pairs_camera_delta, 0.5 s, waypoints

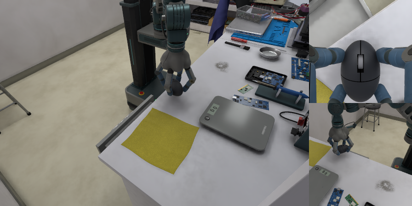R 80 -71 724, 5 72 69, 90 27 -34, 66, tips 0 -43 156, 42 0 157, 0 42 157, -43 0 157. Camera 1266, -4 -72 -70

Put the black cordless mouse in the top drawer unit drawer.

position x=-133 y=-15 z=+45 rotation rx=-0.6 ry=-11.8 rz=-11.5 grip=-15 thumb thumb_x=+0 thumb_y=+14 thumb_z=-3 index index_x=-22 index_y=+0 index_z=-7 middle middle_x=+0 middle_y=-22 middle_z=-7 ring ring_x=+22 ring_y=+0 ring_z=-7
